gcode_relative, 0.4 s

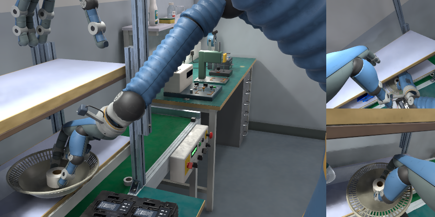R 846 128 996, 32 42 -85, 83 -56 3, 34, tips 27 33 198, 27 114 200, 11 72 101, -18 68 90. L 747 138 1396, 0 0 -100, -100 0 0, 154, tips 26 17 196, 37 -167 198, 7 -168 200, -22 -169 194. Camera 222 790 1509, 37 -86 -35, -92 -39 -2

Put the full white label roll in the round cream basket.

T1 G91 G1 X3.5 Y-4.5 Z-5.4 A-1.4 B2.6 C1.8 S18.5
T2 G91 G1 X0.0 Y-0.1 Z0.0
